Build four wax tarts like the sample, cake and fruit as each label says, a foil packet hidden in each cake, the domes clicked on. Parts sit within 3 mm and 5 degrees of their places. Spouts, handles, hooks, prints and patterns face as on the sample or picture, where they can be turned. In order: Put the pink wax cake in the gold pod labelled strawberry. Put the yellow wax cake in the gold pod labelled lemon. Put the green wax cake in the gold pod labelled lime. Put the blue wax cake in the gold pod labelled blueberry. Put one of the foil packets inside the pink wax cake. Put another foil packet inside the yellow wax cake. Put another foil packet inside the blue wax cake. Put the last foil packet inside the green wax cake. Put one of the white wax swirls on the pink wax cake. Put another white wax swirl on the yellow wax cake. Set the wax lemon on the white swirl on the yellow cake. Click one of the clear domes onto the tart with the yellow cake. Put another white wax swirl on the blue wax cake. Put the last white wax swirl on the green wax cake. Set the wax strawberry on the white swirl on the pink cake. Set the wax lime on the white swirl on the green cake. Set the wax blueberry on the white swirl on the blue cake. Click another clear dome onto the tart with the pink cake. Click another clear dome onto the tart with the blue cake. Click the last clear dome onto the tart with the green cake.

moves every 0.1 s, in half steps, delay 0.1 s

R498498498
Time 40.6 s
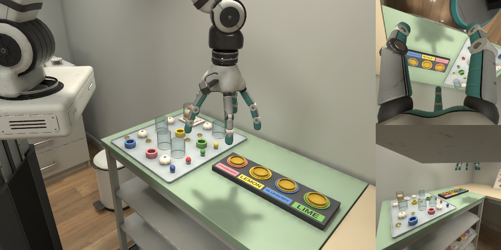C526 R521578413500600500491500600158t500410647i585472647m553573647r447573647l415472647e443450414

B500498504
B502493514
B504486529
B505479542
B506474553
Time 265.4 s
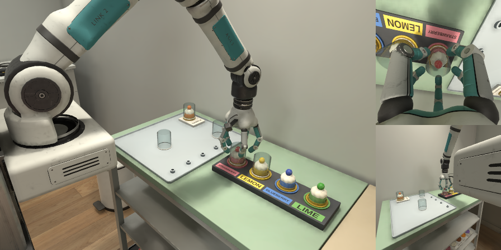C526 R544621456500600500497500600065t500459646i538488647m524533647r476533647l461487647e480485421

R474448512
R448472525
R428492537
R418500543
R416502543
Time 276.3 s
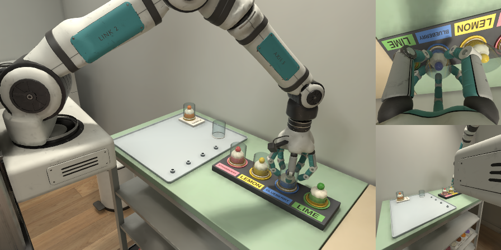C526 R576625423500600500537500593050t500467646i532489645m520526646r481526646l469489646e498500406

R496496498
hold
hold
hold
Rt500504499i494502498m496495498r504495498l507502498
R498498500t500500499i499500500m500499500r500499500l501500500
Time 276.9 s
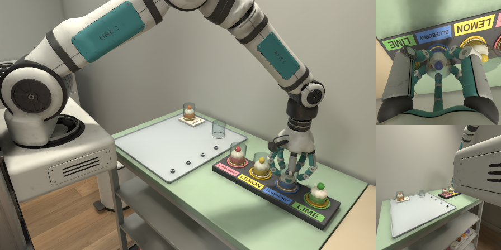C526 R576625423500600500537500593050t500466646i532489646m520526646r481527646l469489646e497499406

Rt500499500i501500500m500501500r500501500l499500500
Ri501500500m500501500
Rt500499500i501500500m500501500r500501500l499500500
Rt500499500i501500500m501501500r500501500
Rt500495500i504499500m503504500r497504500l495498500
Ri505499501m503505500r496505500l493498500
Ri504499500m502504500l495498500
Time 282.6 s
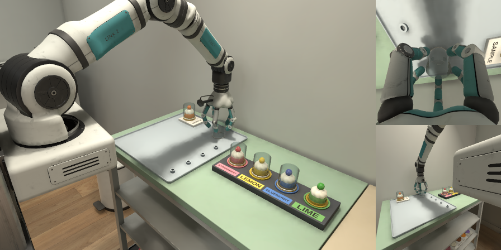C526 R535631512500600500538500593065t500459647i539488646m524533647r476533646l461487647e478509450

Rt500506500i496501500m497496500l505502500
Rt500506500i496501500m497496500r503496500l505502500
Rt500506500i496501500m497496500l505502500
Rt500501499i496502500m499500500r501499500l505502500
Rt500500499i496502500r499500500l500500499
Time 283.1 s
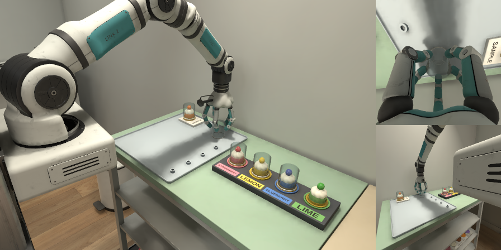C526 R535631512500600500538500593053t500467648i533489647m521528647r479529647l468490647e478509450

Rt500505498i498501499m497496498r502497499l504501498
Rt500509497i494502497m494491496r505492497l509502496
Rt500511497i490503496m492488495r509488495l514504495
Rt500511497i489503496m491487495r509488495l514504495
R500494498i489503496
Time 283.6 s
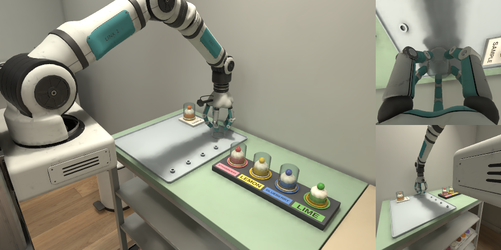C526 R535631512500600500538500593050t500469647i531490646m520527646r480528646l469490646e478509450

R500478496t500510496m491489495r507489495
R502460490l512505495
R512444470
R526436450
R537442430
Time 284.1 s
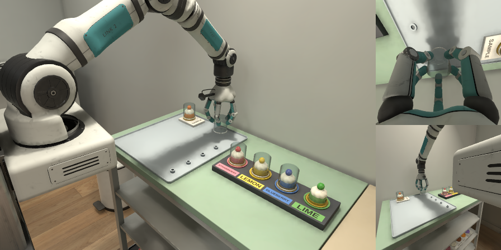C526 R538620507500600500538500593049t500470647i531490646m520527646r481528646l469490646e478501445

R543454418
R547462412
R549468410
R547474408
R547478406
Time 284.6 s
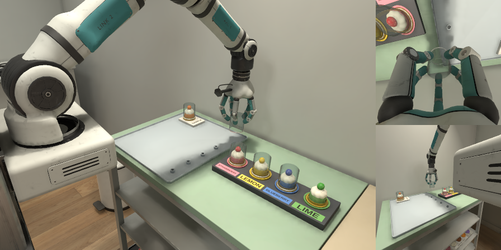C526 R550610483500600500538500593049t500470647i531490646m520527646r481528646l469490646e481493432

R549482406
R549484406
R549486406
R549486406
R549488406
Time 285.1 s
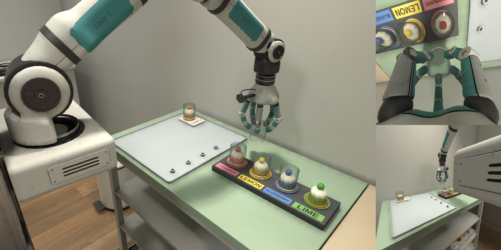C526 R563607461500600500538500593049t500470647i531490646m520527646r481528646l469490646e485490423

R549488406
R549490406
R549490406
R549492406
R549492408
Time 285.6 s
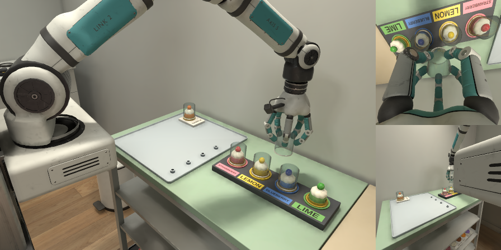C526 R577604435500600500538500593049t500470647i531490646m520527646r481528646l469490646e490491411

R547496408
R547498408
R543502414
R539508426i489504495r506488495
R524514452
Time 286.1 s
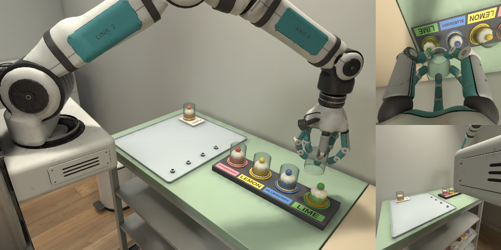C526 R591605409499600500538500593049t500470647i531490646m520527646r481528646l469490646e499499399

R512518476
R502512492
R498502498
hold
hold
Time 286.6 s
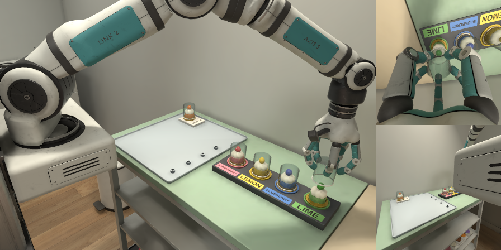C526 R592607406500600500538500593049t500470647i531490646m519527646r480527646l469490646e500502398

hold
hold
R496498502
R496498504
hold
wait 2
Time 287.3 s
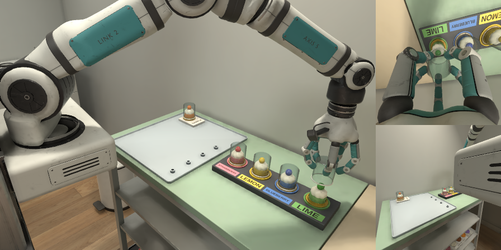C526 R592607406500600500538500593049t500470647i531490646m519527646r480527646l469490646e500502398

R496514498
R496530496
R498542498
R500546500
R498546500
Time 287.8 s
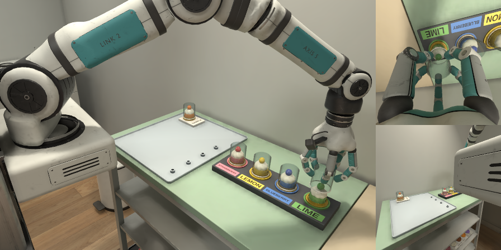C526 R592616406500600500538500593049t500470647i531490646m519527646r480528646l469490646e502506398

R498540500t500509497i489503496r507488495l511506496
R496526500
R496514500
R498510500
R498508500
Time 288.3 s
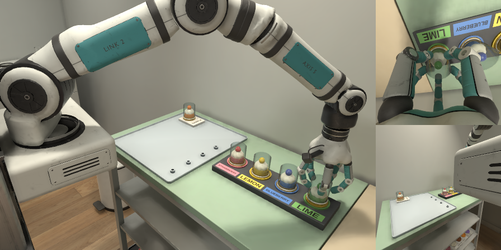C526 R592624406500600500538500593050t500469647i531490646m520527646r480528646l468490647e504510398

R498504500
hold
hold
R498506498
R498514498
R496518500
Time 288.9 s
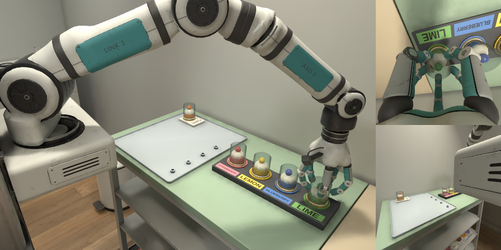C526 R592625406500600500538500593050t500469647i531490646m520527646r480528646l468490647e505510398

R496524500
Rt500511496r508489495l514504495
hold
R496516498
R496508498
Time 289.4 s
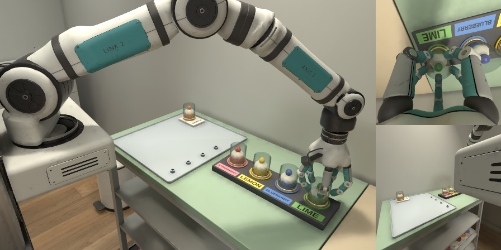C526 R592625406501600500538500593050t500469647i531490645m520527646r480528646l469490646e505511398

R496502500
R496498500
hold
hold
Rt500508497i492503497m493491496r506492497l510503496
Rt500503499i497501499m498497499r502497499l503501499
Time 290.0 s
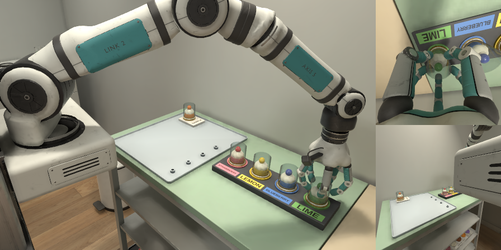C526 R592625406500600500538500593052t500468647i532490646m521528647r479529646l468490647e505510398

Rt500499500i501500500m501500500r500501500l499500500
hold
Rt500499500i501500500m500501500r500501500
Rt500499500i501500500m500501500l499500500
Rt500497500i503499500m502502500r498502500l497499500
Rt500492500i506498500m504506500r495505500l493497500
Ri506498501m504505500r494506500
Rm502503500r497504500l496499500
Rt500498499r499501500l499500500
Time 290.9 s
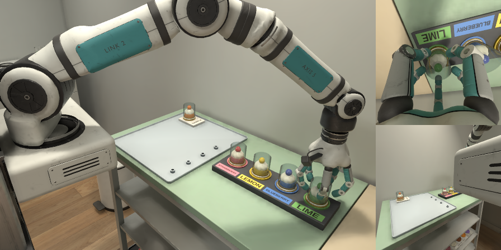C526 R592625406500600500538500593065t500461647i537488646m524533647r475534647l462488647e505510398

Rm499499500r501498500
Rr502498500
hold
R498494500r501499500
R498482500
R498466500
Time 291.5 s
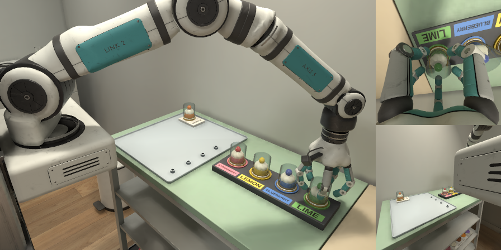C526 R592624406500600500538500593066t500459646i539488647m524533647r476534647l461487647e504509398

R498450500
R498438500
R498430500
R498432500
R498444500
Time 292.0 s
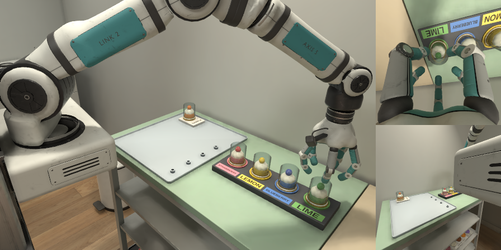C526 R592608406500600500538500593066t500459646i539488647m524533647r476533647l461487647e500501398

R498460500
R500478500
hold
hold
hold
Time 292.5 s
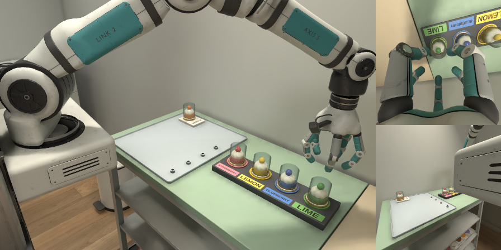C526 R592602406500600500538500593066t500459646i539488647m524533647r476533647l461487647e499499398

hold
hold
hold
hold
hold
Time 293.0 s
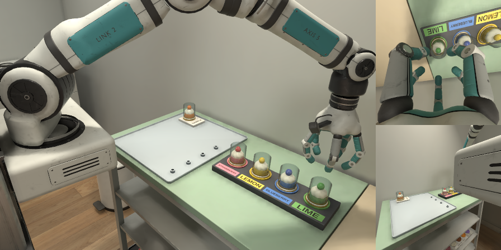C526 R592602406500600500538500593066t500459646i539488647m524533647r476533647l461487647e499499398

hold
hold
hold
hold
hold
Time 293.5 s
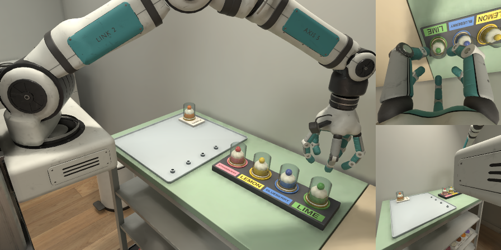C526 R592602406500600500538500593066t500459646i539488647m524533647r476533647l461487647e499499398

done
